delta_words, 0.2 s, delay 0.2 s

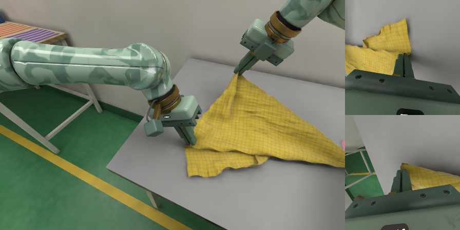R 205 228 391, -28 92 27, 86 37 -36, 2. L 47 318 199, 46 86 -20, -78 51 36, 2. Base. Head 0 48. Camera 489, 0 74 67, 100 0 0

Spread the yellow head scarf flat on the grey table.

R right 1 down 1 away 1 tipaway 4 ccw 1 tipleft 12 open 3 L right 0 open 3 B500500500 E500500
